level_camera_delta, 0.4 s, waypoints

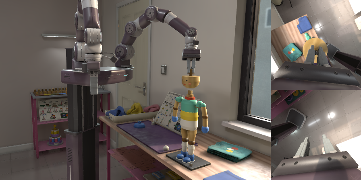R -172 159 1013, 0 100 0, 19 0 -98, 45. L 302 96 1318, -6 91 -40, -99 0 15, 14. Base. Camera 606, 0 15 99, 100 -1 0

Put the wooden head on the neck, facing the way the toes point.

R500500500499499500500 L500507500500500500486 B500500500
